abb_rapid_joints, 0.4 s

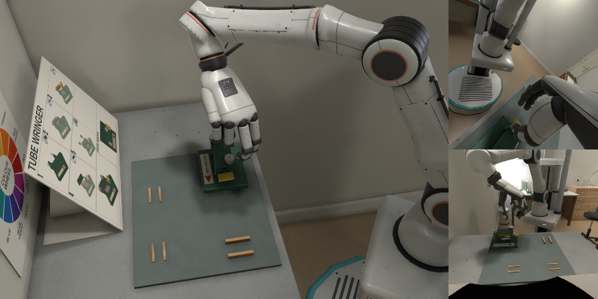R joints 4 28 75 -30 137 164, 554 22 165, 1 0 -100, -78 63 -1, 48, tips 21 32 176, 34 101 178, 9 101 178, -14 58 93, -31 56 83. Torso joints 396. Base. Camera 251 733 934, 30 -63 -72, -91 -41 -2
MoveAbsJ [4.3,27.7,75.0,-30.5,136.7,163.8], vmax, fine, tool0;
g_MoveTo 47.8;
Set_thumb [21.3,32.2,176.4];
Set_index [34.0,101.3,177.8];
Set_middle [9.2,101.4,177.8];
Set_ring [-14.1,57.7,92.7];
Set_little [-30.6,56.3,83.3];
Set_torso [395.8];
Set_base [0.0,0.0,0.0];

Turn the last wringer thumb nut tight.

MoveAbsJ [4.8,18.7,82.4,-33.6,140.9,161.2], vmax, fine, tool0;
g_MoveTo 61.3;
Set_thumb [21.3,25.4,176.4];
Set_index [34.0,107.3,177.8];
Set_middle [9.2,107.3,177.8];
Set_ring [-14.1,57.4,93.5];
Set_little [-30.1,56.1,84.0];
Set_base [0.0,0.1,0.0];
